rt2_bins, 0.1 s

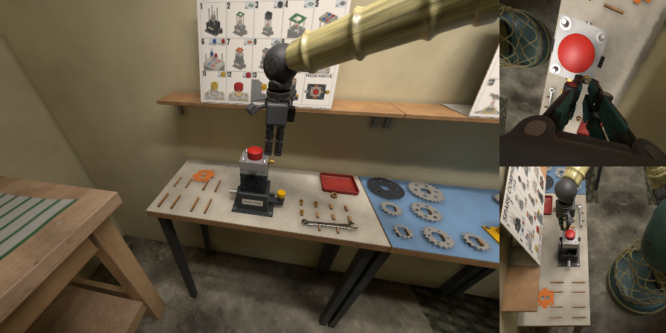R 654 -61 220, 0 1 -100, 99 -13 0, 12. Camera 139 2 509, 82 2 -57, 2 -100 0

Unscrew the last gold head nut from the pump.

0 132 128 128 128 126 168 254
